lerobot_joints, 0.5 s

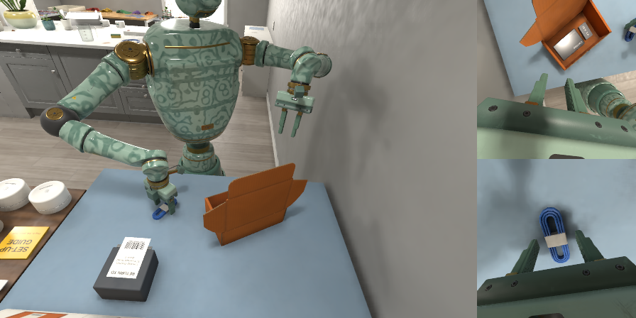R joints 64 57 -90 109 88 -85 -37, 389 -276 20, 0 0 -100, 88 47 -1, 66. L joints 93 40 -74 103 120 -104 40, 508 135 306, 19 -24 -95, -83 -56 -2, 32. Torso joints 360. Base. Camera 975 -329 690, -67 41 -63, 48 87 5
{"right_j1.pos": 63.6, "right_j2.pos": 56.8, "right_j3.pos": -90.1, "right_j4.pos": 109.4, "right_j5.pos": 87.7, "right_j6.pos": -84.6, "right_j7.pos": -36.6, "right_grip.pos": 60, "left_j1.pos": 92.6, "left_j2.pos": 40.0, "left_j3.pos": -73.8, "left_j4.pos": 103.1, "left_j5.pos": 120.0, "left_j6.pos": -104.5, "left_j7.pos": 39.5, "left_grip.pos": 29, "t1.pos": 359.6, "forward.pos": 0.0, "left.pos": 0.0, "turn_left.pos": 0.0}

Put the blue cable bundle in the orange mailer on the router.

{"right_j1.pos": 63.0, "right_j2.pos": 56.3, "right_j3.pos": -90.2, "right_j4.pos": 108.6, "right_j5.pos": 87.1, "right_j6.pos": -83.9, "right_j7.pos": -36.9, "right_grip.pos": 23, "left_j1.pos": 92.6, "left_j2.pos": 40.0, "left_j3.pos": -73.8, "left_j4.pos": 103.1, "left_j5.pos": 120.0, "left_j6.pos": -104.5, "left_j7.pos": 39.5, "left_grip.pos": 29, "t1.pos": 359.6, "forward.pos": -0.1, "left.pos": 0.1, "turn_left.pos": 0.0}
